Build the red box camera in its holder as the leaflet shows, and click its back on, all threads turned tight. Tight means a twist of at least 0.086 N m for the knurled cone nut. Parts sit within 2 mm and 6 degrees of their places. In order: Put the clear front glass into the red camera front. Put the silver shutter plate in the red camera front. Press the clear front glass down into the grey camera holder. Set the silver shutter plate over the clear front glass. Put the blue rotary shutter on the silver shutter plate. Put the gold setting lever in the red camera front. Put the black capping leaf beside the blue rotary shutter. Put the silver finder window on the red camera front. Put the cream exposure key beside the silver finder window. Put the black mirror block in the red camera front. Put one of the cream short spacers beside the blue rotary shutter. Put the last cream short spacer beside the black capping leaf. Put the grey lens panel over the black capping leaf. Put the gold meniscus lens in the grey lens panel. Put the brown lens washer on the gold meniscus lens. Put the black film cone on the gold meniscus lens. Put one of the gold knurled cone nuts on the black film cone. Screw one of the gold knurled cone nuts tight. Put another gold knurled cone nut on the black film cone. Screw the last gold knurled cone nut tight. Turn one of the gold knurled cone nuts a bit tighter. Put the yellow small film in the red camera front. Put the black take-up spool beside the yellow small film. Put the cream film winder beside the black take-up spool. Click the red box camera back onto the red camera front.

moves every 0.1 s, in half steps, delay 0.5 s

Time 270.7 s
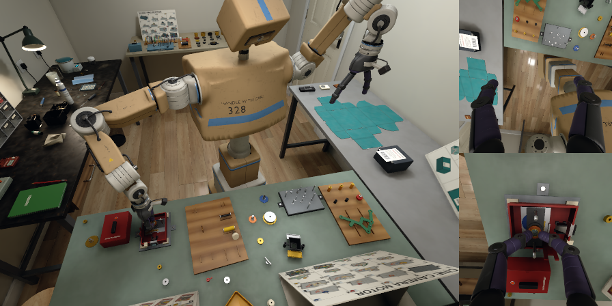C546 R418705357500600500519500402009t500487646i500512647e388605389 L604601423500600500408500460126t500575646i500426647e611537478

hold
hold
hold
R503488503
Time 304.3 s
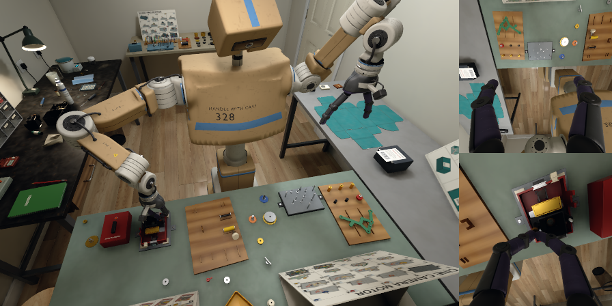C546 R427698359500600500404500527000t500493646i500507646e384602379 L588601390500600500402500480126t500575646i500426647e606537442

R500506503500612500500
R500506503500612500500e503506497
R500506503498614501500
R500506503498616501500
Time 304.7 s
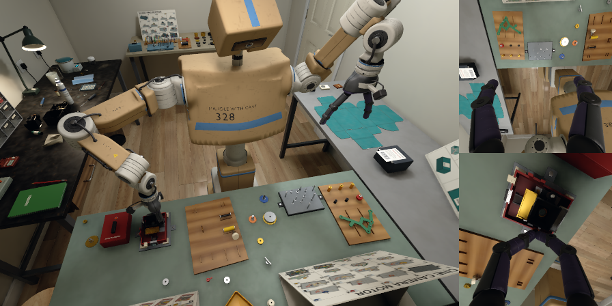C546 R427698359500600500454500589000t500493646i500507646e384604379 L588601390500600500402500480126t500575646i500426647e606537442

R500506503500616500500
R497506503500614500500e502506499
R498506504500612500500
R498506504500614500500
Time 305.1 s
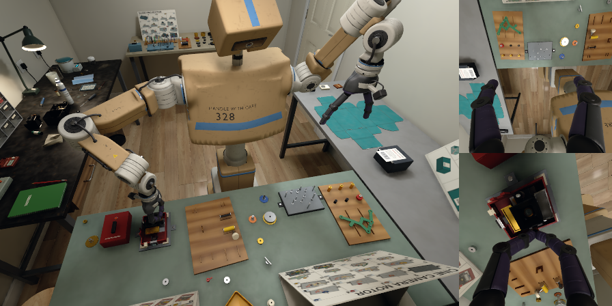C546 R427698359500600500533500594000t500493646i500507646e384604379 L588601390500600500402500480126t500575646i500426647e606537442

R498506504500616500500
R498506504500614500500e502504499
R498506504500614500500
R498506504500614500500
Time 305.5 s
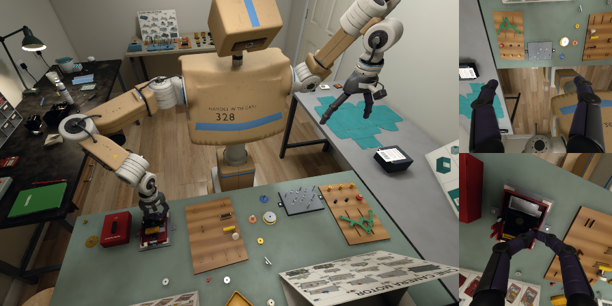C546 R427698359500600500592500539000t500493646i500507646e384605379 L588601390500600500402500481126t500575646i500426647e606537442

R498506504500614500500
R499506506500614500500
R499506506500608500500e503504497
R499506506500566500500
